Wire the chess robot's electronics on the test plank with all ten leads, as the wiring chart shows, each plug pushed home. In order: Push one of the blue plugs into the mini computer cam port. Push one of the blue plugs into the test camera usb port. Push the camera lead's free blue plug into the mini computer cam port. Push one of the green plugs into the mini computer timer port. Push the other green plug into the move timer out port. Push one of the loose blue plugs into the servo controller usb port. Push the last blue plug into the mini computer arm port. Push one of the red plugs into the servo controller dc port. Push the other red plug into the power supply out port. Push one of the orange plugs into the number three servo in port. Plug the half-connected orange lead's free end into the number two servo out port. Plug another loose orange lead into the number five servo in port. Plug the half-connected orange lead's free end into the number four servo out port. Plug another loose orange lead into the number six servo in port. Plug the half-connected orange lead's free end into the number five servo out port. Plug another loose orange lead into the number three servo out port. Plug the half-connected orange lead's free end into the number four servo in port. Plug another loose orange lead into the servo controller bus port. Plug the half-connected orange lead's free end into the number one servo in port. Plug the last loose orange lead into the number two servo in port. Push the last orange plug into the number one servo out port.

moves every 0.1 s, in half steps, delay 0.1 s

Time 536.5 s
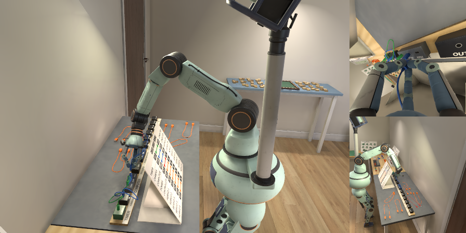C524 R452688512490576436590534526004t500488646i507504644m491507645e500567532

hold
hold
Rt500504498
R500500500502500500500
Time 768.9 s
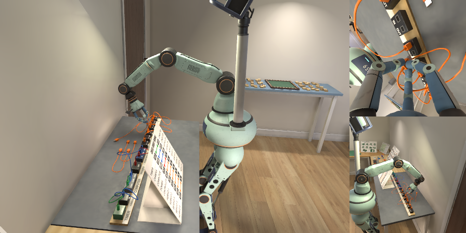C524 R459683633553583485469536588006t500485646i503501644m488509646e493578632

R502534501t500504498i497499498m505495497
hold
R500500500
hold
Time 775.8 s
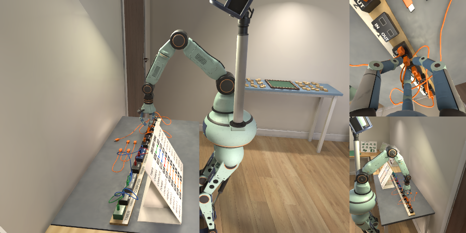C524 R463687632499600500459500591026t500479647i518511647m481511647e508550627

hold
Rm501500500
hold
Rt500503500i497498500m504498500
Rt500505500i496497500m505497500
R502500501t500505500i496497500
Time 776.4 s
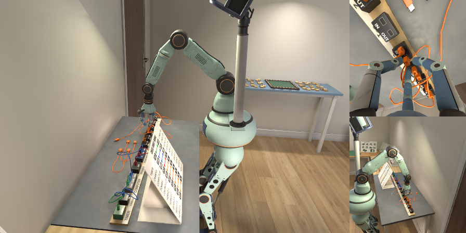C524 R463687632499600500459500591020t500482647i516509647m485509647e508550627

Rt500505500i495497500m505497500
R500502500t500501500i499499500m501499500
R500504500t500504498i494497497m506496497
R500508500t500501500i498499499m502498499
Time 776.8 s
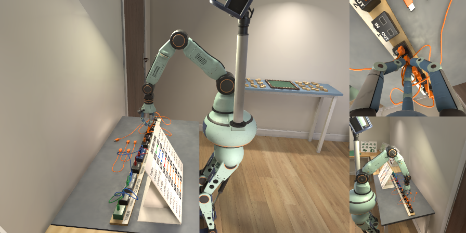C524 R463687632499600500459500591011t500486646i512507646m489507647e508550627

R500510500t500505498i493496497m507496497
R500512500t500507497i491495495m510494495
R500514500t500509495i489493493m511493493
R500516500t500509496i491495495
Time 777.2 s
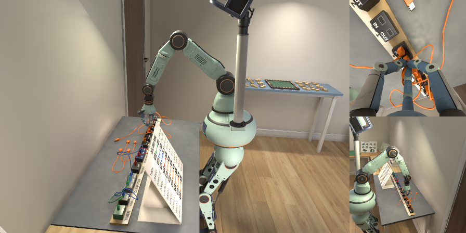C524 R463689632499600500459500591001t500489645i505503643m494505644e507552627

R500518500i493496496
R500520500m508494495
hold
R500512500
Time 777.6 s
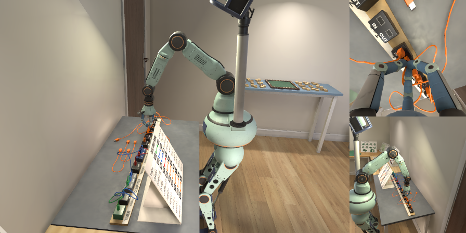C524 R463690632499600500459500591000t500489645i505503643m495505643e506553628

hold
hold
hold
R500504500t500508496i494496496m507494496
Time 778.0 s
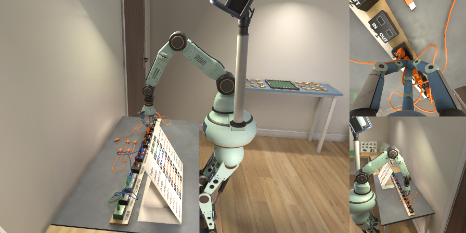C524 R463690632499600500459500591000t500489645i505503643m495505643e506553628

R500494500t500502498i500500499m501498499
R500486500t500493501i509505503m491503502
R500476500t500489501i514508503m486506502
R500468500t500488502i514508504m485507503
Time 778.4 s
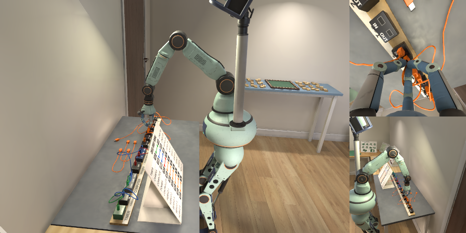C524 R463687632499600500459500591012t500483646i511506645m489507645e508551627

R500462502t500493501m488506502
R500452502i504502501m491504502
R502444500m496502501
R500446500t500501500m501499500
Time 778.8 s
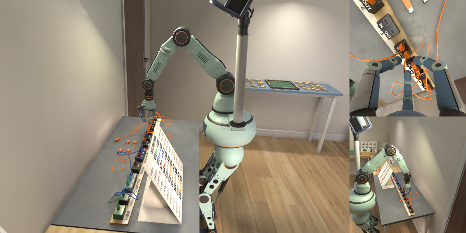C524 R463677632498600500459499591032t500477647i520511647m477513647e514544627

R500456500m503498500
R500474500
Rm502499500
hold
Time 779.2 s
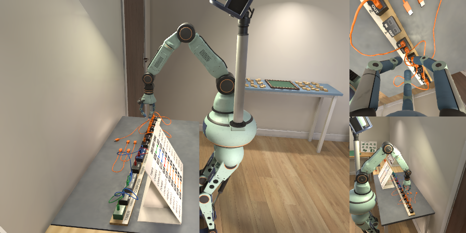C524 R463670632499600500459500591030t500478647i520511647m479512647e518540626

hold
hold
hold
R491478496498496500500
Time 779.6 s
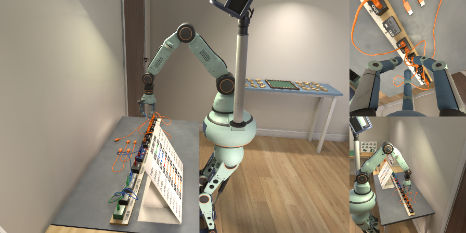C524 R463671632499600500459500591029t500478647i520511647m480511647e517540626

R477462491495490505500
R456490480487478513500
R437528470478466522500
R437544470477462526500
